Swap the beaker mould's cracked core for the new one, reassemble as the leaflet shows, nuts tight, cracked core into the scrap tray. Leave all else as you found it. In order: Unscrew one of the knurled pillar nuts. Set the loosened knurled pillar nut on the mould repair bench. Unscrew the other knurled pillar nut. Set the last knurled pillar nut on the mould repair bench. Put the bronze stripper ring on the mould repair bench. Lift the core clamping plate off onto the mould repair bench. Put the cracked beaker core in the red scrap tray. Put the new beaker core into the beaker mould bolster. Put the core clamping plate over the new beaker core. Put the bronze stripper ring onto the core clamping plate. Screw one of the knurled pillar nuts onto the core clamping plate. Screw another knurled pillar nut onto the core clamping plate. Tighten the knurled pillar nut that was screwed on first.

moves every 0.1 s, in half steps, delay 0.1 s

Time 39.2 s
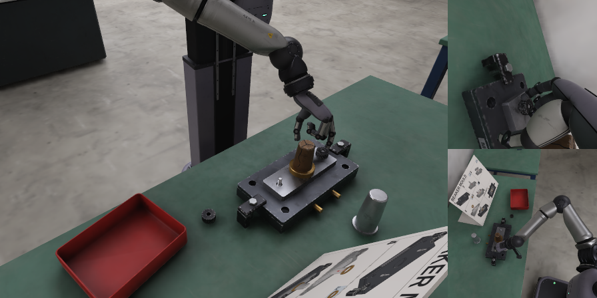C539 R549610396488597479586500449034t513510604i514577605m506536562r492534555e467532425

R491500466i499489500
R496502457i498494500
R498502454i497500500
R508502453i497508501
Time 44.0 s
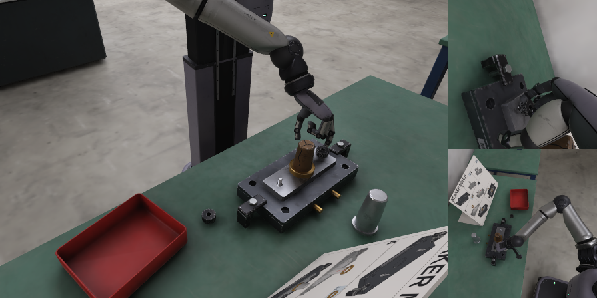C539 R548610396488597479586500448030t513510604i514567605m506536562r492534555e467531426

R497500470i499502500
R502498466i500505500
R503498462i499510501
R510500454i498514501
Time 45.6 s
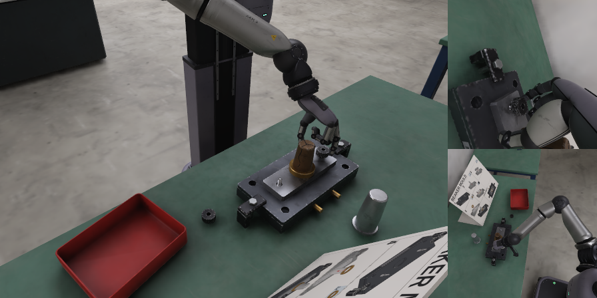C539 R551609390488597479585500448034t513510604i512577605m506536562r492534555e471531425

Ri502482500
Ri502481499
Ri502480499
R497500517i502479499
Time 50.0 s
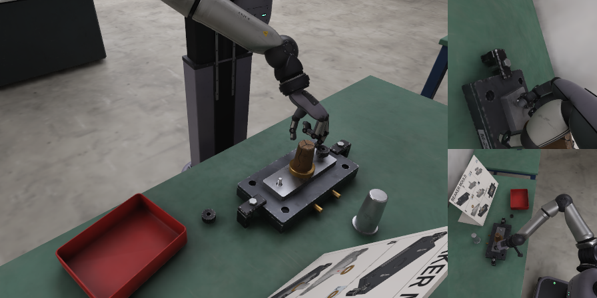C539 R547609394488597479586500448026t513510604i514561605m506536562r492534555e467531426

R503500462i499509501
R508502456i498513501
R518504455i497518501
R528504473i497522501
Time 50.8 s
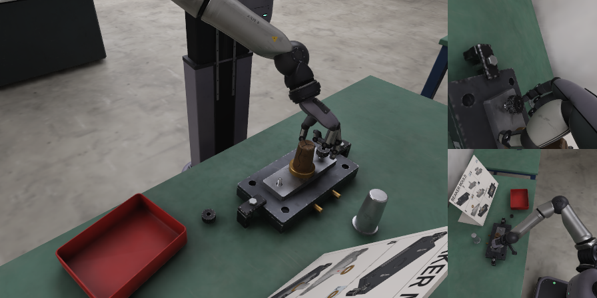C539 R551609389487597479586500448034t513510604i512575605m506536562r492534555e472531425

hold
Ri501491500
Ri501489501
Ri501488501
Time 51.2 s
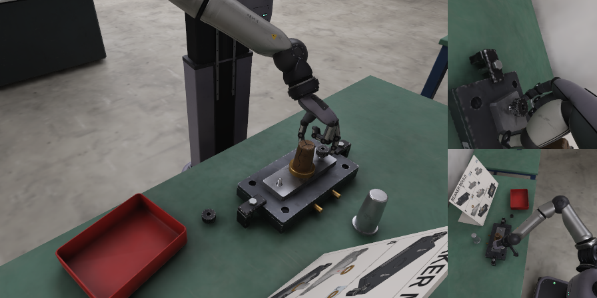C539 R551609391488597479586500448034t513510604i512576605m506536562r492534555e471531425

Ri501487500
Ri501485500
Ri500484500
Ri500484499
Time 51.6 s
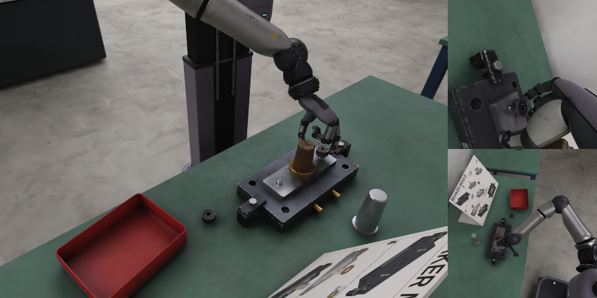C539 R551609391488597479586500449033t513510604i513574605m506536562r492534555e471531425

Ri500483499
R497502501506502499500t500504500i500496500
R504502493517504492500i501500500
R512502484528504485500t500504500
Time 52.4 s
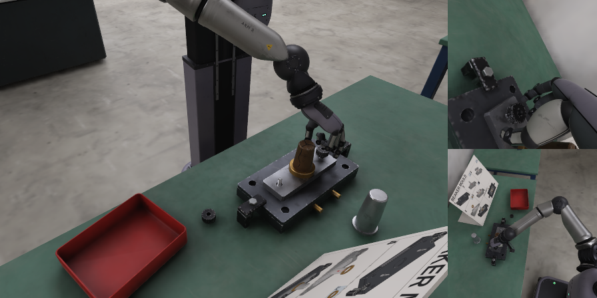C539 R555610388499600499584500446024t513516604i513570605m506536562r492534555e472533424

Ri500495500
R502498501t500504499i500494499r500500501
Rt501516496i501482497m500500498r500500498
Rt500502500i500495500m500500501r500500499
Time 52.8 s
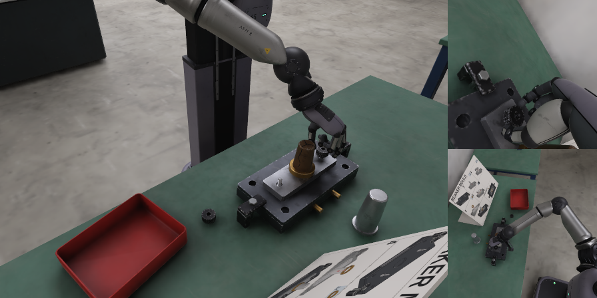C539 R555610387500600500584500445014t513521604i513560604m505536562r492534555e472533424

Rt500496501i500492501
Rt500501500i500499500m500500501
Rt501508498i501493498m500500498r500500499
Rt501516496i501489496r500500497
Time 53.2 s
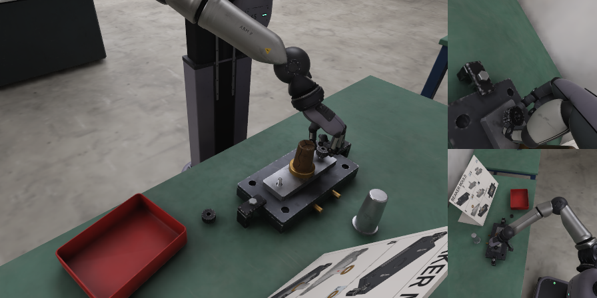C539 R555609387500600500584500445014t513520604i513557605m505536562r492534555e472533424

Rt501514497m500500497
R501498503500498500500t501514497i502488497m500500497
R501498503500486500500i502487497r500500498
R501498503500472500500m500500497r500500498
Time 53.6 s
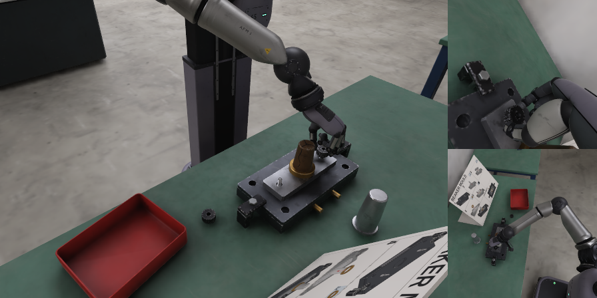C539 R555610387500600500585500447012t513522604i513556605m505536558r492534552e472533424

R501496503500460500500r500500498
R501494503500456500500
R501484503500466500500i502487496m501500497r500500498
R501470503500478500500
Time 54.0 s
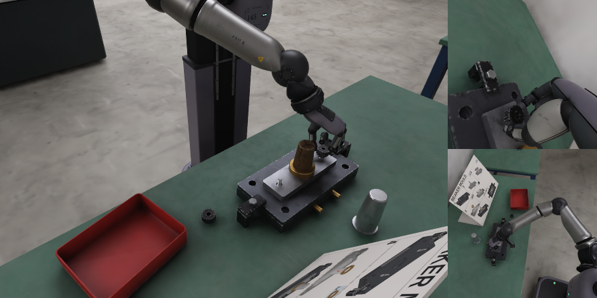C539 R555609387500600500594500466012t513522604i513556605m505536556r492534549e470538423

R497460520500488500500
R494456541m500501499r500501499
R488468573500494500500e460476515
R482486602500494500500e453478518
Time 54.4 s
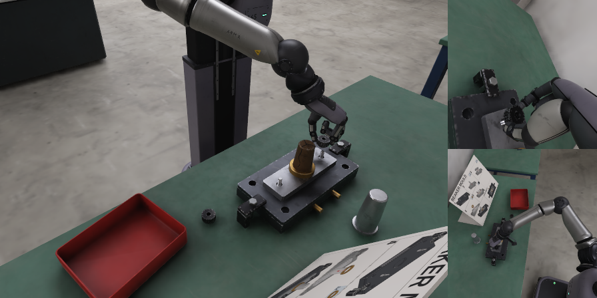C539 R554603392500600500596500472012t513522604i513556605m506537553r492535548e467535425

R481512615500492500500e457488516
R481536615500492500500t501514496m500501499r499501499
R482562604500492500500
R484580594500492500500
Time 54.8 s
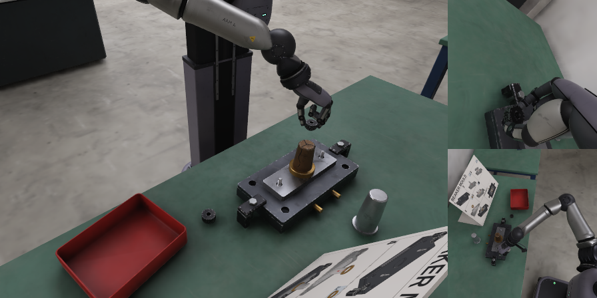C539 R551607410500600499597500476013t513522604i513556605m506538552r491536547e461534427

R486580576
R490570557502494501500
R494554536
R497540520
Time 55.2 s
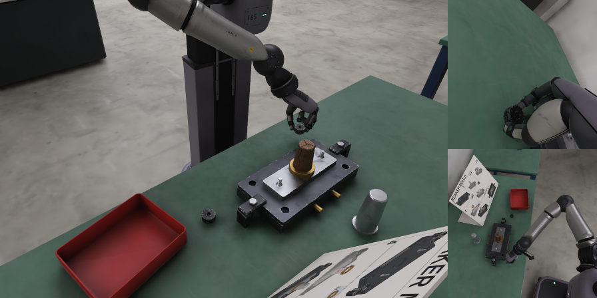C539 R549620420500600500598500479013t513522604i513556605m506538552r491536547e461538426

R501526510
hold
hold
hold
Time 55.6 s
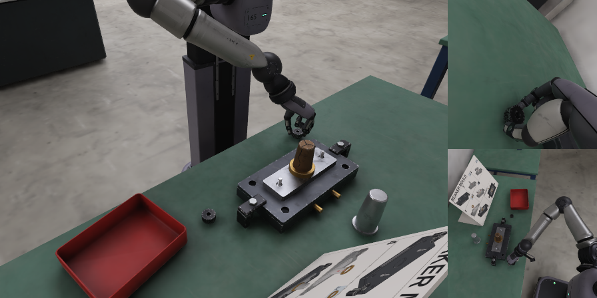C539 R549623421500600500598500479013t513522604i513556605m506538552r491536547e462540425

hold
Rt501508498i501493498
R500498500t500501500i500499500
Rt500499500i500501500
Rt500497500i500502500
Rt500496500i500503500
R502494501t500493500i500507500m500499502r500499502
R501474503501502498500t500485500i500515500m500499506r500499504
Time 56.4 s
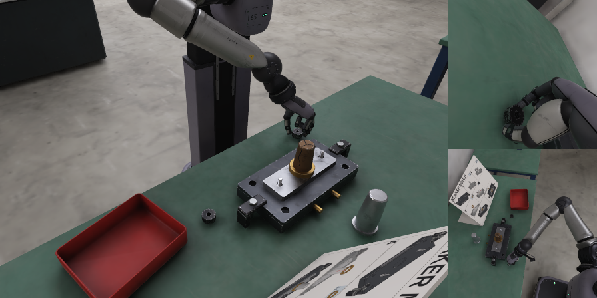C539 R549623421500600500598500479020t513517604i513561605m506538553r491535547e462540425

R501450503505504496500t500482500i500519500m500498506r501499504
R500416500511510493500m500499506r501499505e467468519
R500390500519518488500t500492500m500500505r500499505e451472526
R499374497526522485500
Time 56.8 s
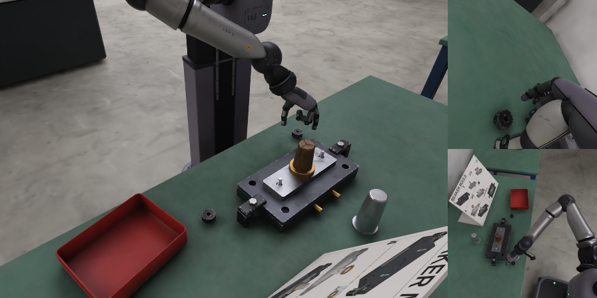C539 R549611421503600505597498474045t512500604i513579605m506536560r492534553e457536428

R497372493529524483500r500500502
R494390475530526481500
R488414450530526481500
R482446418530526481500
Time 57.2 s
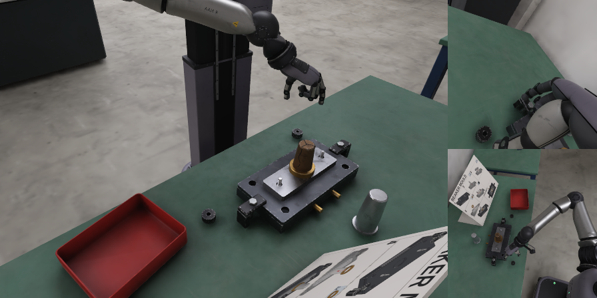C539 R548593418515597520591494460047t513499604i513580605m506537562r492534555e449534432

R476472391529526483500
R472490374529526483500
R470496366529528483500
R469500363529528480500
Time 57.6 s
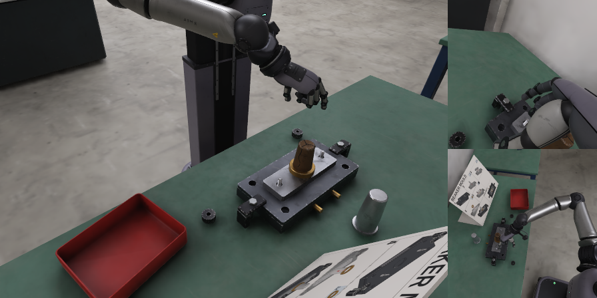C539 R544589399528590533584494446047t513499604i513580605m506537562r492534555e448539432

R470504366529528480500
R471516379529528480500
R476534398528528482500
R482564430528526482500
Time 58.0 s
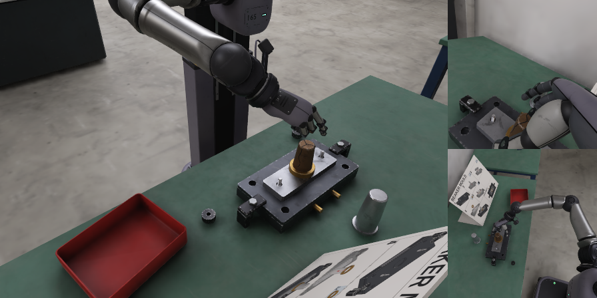C539 R540592379543580542574496433047t513499604i513580605m506537562r492534555e453544428

R491590461527526484500
R502594489520520487500
R510584506512514491500
R513564513
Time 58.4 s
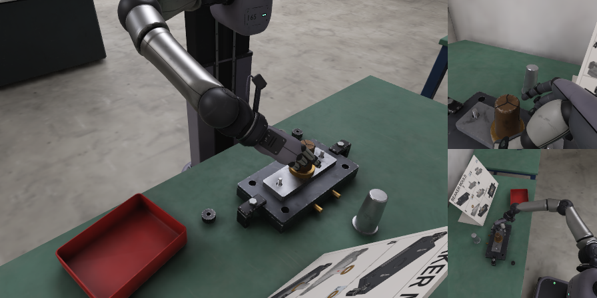C539 R540605374554570546565500424047t513499604i513580605m506537562r492534555e457552426

R513548513e504532500
R508530510e502522501
R506514506
hold
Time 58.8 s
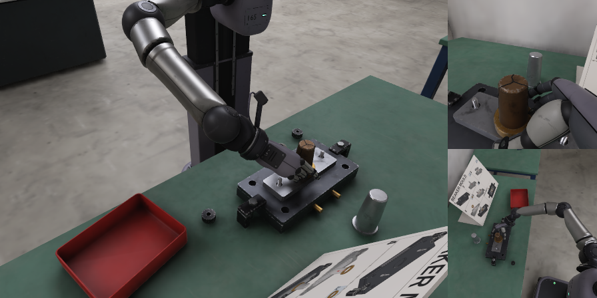C539 R541612376555569546564500424047t513499604i513580605m506537562r492534555e457556426

hold
hold
Rt500504500i500495500
Rt500512500i500487500
Ri500487500
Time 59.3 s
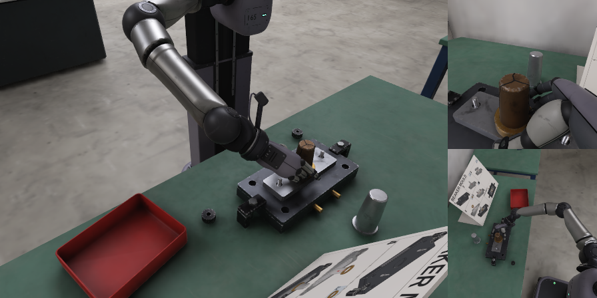C539 R541612376555570546564500424044t513501604i513577605m506537562r492534555e457556426

Rt500511500i500488500
Rt500501500i500497500
Rt501508500i501490500m500500499r500500499
Rt501515499i501484498m500500497r500500497
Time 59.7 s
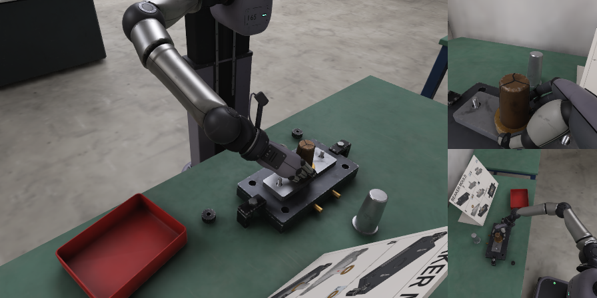C539 R541612376555570546564500424034t512506605i512570605m506537562r492534555e457556426

Rt501519498i502481497
Rt501520498i502480497m500500497
Rm500500497r500500498
R501496503r500500498
R501482503m500500497r500500498
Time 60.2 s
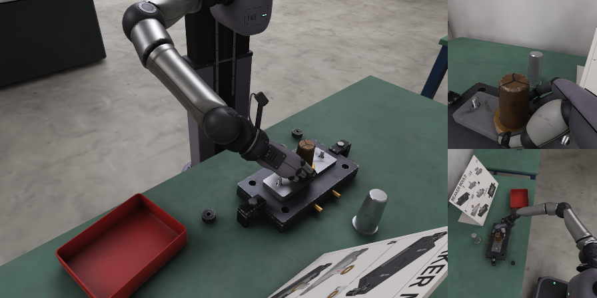C539 R541612376555570546564500424032t513508605i513568605m506537557r492534552e457556426

R501464503500502500500
R501440503m500500498r500500498
R499418502t502520497m500500498
R493400503
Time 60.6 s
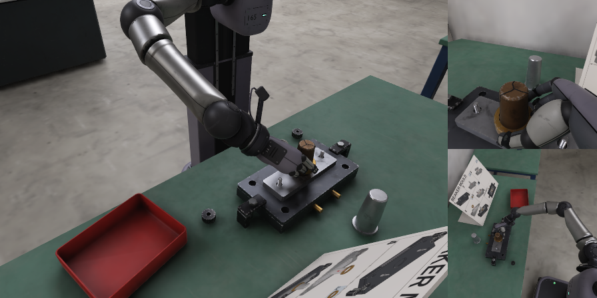C539 R541606376555569546564500423032t512507605i513568606m506537555r492534549e456552427

R480392502m500501498r500501499
R445416501
R406448500
R377480501
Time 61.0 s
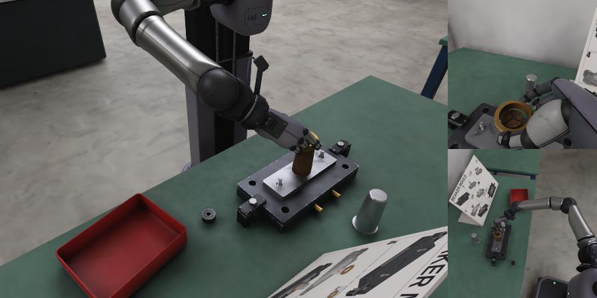C539 R536591376555570546564500423032t513508605i513568606m506538553r492535548e449546430

R368498501r500501499
R375522500
R387548501
R402578503
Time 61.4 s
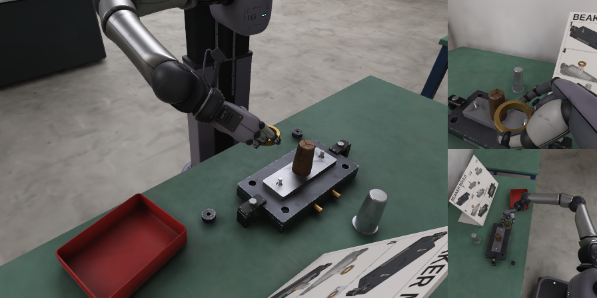C539 R516592375556570545564500423032t513508605i513568606m506538553r492536547e439549436

R415600501
R422612501
R427614500
R439600500
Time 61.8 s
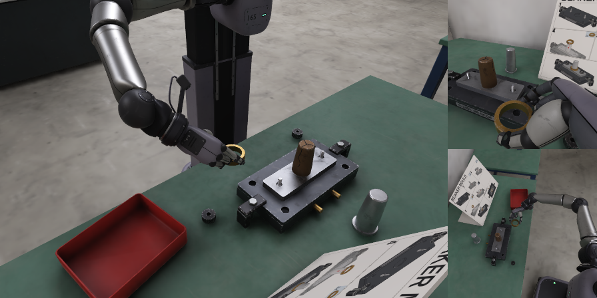C539 R501608375556569546564500423032t513508605i513568606m506538553r492536547e439553437

R452582501
R470560503
R485544502
R494526501
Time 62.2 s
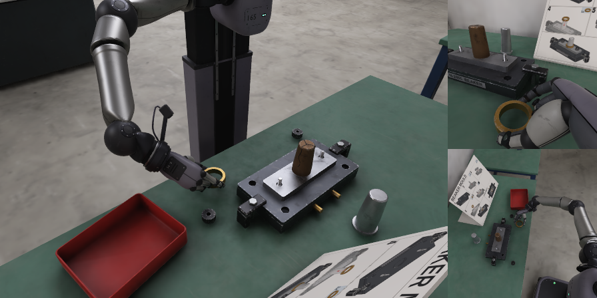C539 R494621375556569546564500423032t513508605i513568606m506538553r492536547e441557435

R499512502
hold
hold
hold
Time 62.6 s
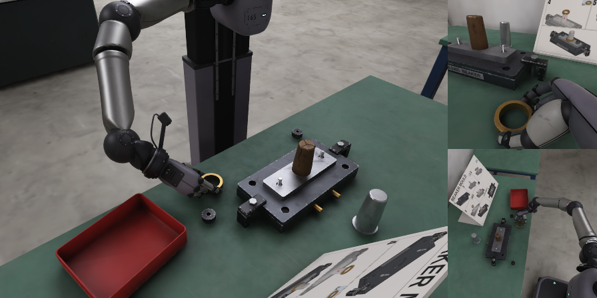C539 R493624375556569546564500423032t513508605i513568606m506538553r492536547e442558435

Rt501510499i501490499
R502496501t499500500i500499500
Rt500499500i500502500
Rt500498500i500503500
Rt500497500i500504500
R502492501t500493500i500508500m500499502r500499502
R506474501499500502500t501491500i500510500m500499506r500499504
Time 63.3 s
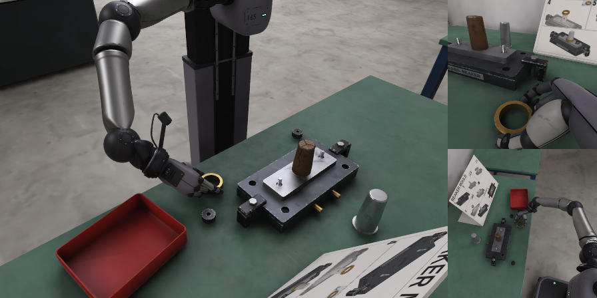C539 R493624375556569546564500423040t512503605i513574606m506537553r492535547e442558435

R512448503t500493500m500498506r500499504
R527418502497500505500m500499506r500499505
R543398503495500509500m499500504r500499504e474474524
R567402502492500509500r500500504e481476512
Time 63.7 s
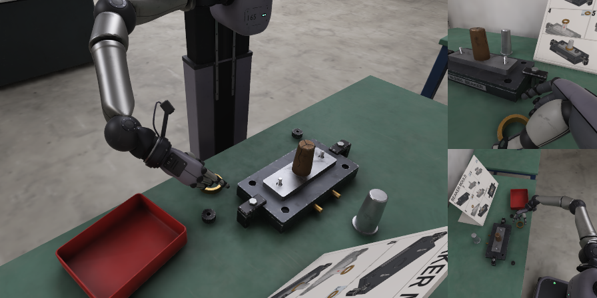C539 R497613375554571545564501423050t512496605i513582606m506536560r492534553e438554437

R586418502491500511500m500501502r500500502
R609446499491500511500
R626470498491500511500
R638488498492500509500
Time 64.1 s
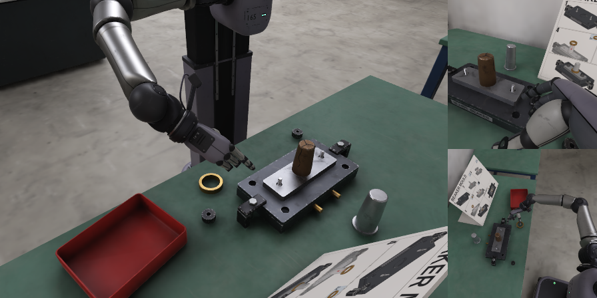C539 R512603375549577541564501423051t512496605i513582606m505537562r492534555e440550436

R641496500490500508500
R631510501490500508500
R616524503490500508500
R585542508493500507500
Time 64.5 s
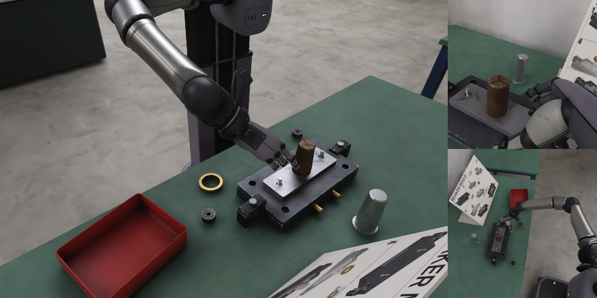C539 R534604374545581538564500423051t512496605i513582606m506537562r492534555e452547428

R558554512
R532554513
R519546512
R511530509
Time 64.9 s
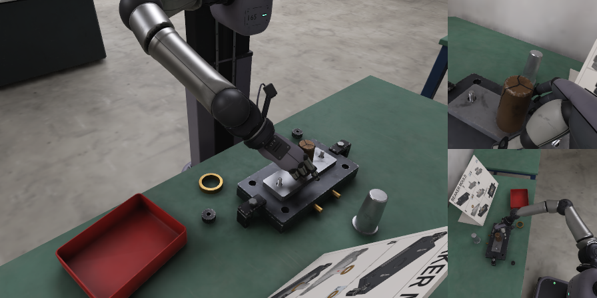C539 R541613376543582537564500423051t512496605i513582606m506537562r492534555e458550426

hold
hold
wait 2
Rt500508500i499492500
Rt500512500i499489500
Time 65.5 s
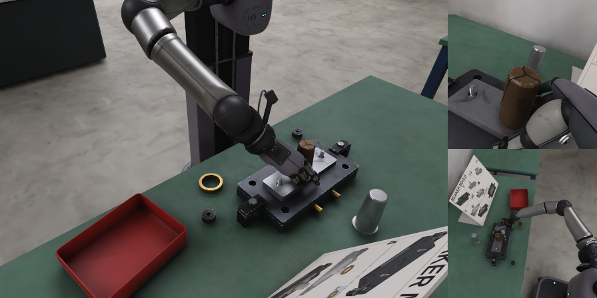C539 R541615376544582536564500423050t512496605i513582606m506537561r492534555e458551425

Rt500511500i499490500
Rt500510500i500490500
Rt501504500i501496500
Rt501518499i502483499m500500499r500500498
Rt502532495i503470494m500500497
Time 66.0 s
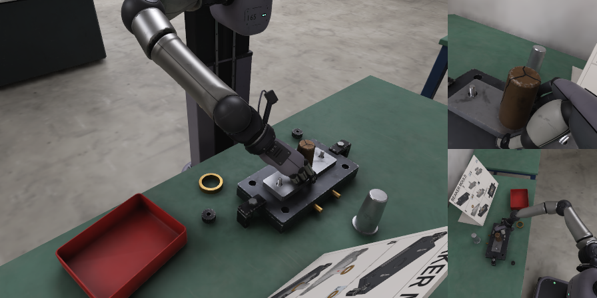C539 R541615376544582536564500423036t512506605i513571606m506537561r492534554e458551425

Rt503536492i504466491r500500497
Rt503537491i504465490
Rm500500497r500500498
Rr500500498
Rr500500498
Rm500500498r500500498
